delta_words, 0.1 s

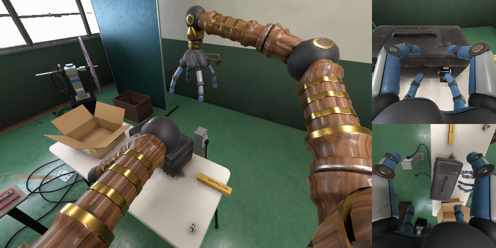R 39 338 712, 0 100 0, -97 0 -25, 195, tips 0 -110 179, 109 0 179, 0 109 179, -109 0 179. L -197 673 581, 59 35 73, 70 -67 -26, 100, tips 0 60 179, 60 0 179, 0 -60 179, -59 0 179. Camera 845, 0 62 78, 100 0 0

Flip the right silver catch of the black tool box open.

R away 1 L left 8 down 22 near 9 tipaway 0t500500500i500500500m500500500r499498500
